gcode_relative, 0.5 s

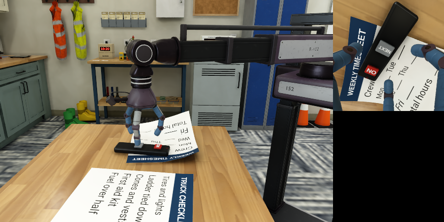R 723 -272 956, 0 -1 -100, -79 -61 0, 83, tips 0 -53 147, 41 24 146, -41 24 146. Camera 1148 289 1260, -65 -69 -31, -73 68 1

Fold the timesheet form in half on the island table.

G91 G1 X-0.3 Y-0.1 Z-23.2 A0.0 B0.0 C0.0 S84.6
M100 (thumb) 0.0 2.7 0.0
M100 (index) 4.1 2.3 0.5
M100 (middle) -3.8 1.6 0.5
